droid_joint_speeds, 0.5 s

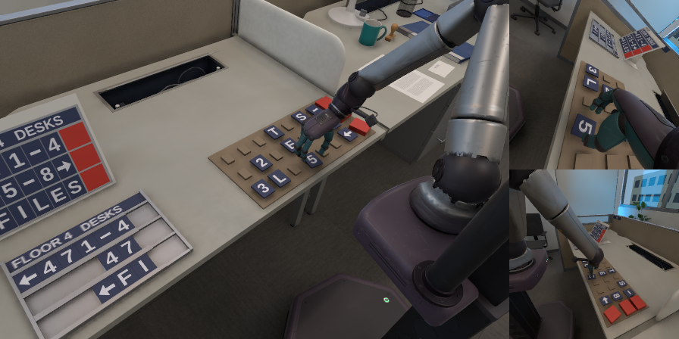R joints 40 45 36 114 23 33 -117, 427 48 49, 0 0 -100, 9 100 0, 47, tips 15 15 124, 24 78 125, 7 78 125, -10 40 66, -21 39 59. Torso joints 630. Base. Camera -141 657 794, 56 -41 -72, -49 -86 10

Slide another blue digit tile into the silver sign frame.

[-0.04, 0.13, -0.05, -0.09, -0.12, 0.05, -0.09, 0.51, 0.000, 0.000, 0.000, 0.000, 0.000, 0.000, 0.000, 0.000, 0.000, 0.000, 0.000, 0.000, 0.000, 0.000, 0.000, 0.000, 0.000, 0.000, 0.000]
